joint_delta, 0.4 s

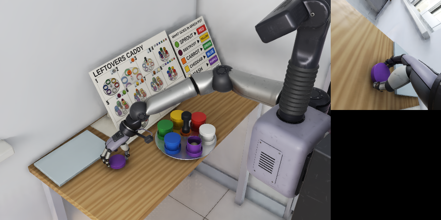R joints 90 -3 68 62 -72 -34 -11, 525 209 18, 0 0 -100, 36 93 0, 52, tips 13 8 104, 20 72 105, 5 73 105, -8 34 53. Torso joints 746. Base. Camera -252 727 950, 57 -55 -61, -70 -72 0

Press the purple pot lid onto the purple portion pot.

R627623481719495506584485t503535491i498481498m501481496r500500497 B500500500
